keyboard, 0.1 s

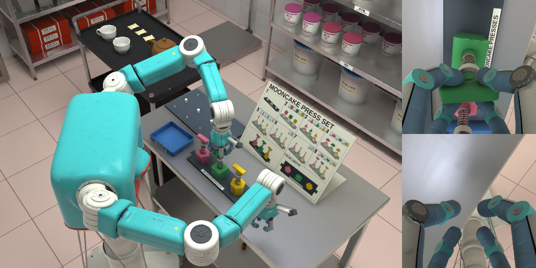R 199 1236 812, -1 100 0, -92 -1 -39, 27, tips 0 -20 123, 20 0 123, 0 20 123, -20 0 123. L 66 1201 1100, 0 100 0, 0 0 -100, 26, tips 0 19 122, 16 0 122, 0 -20 122, -17 0 121. Base. Camera 1339, 0 71 71, 100 1 0

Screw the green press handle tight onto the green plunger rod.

L> e10 x15
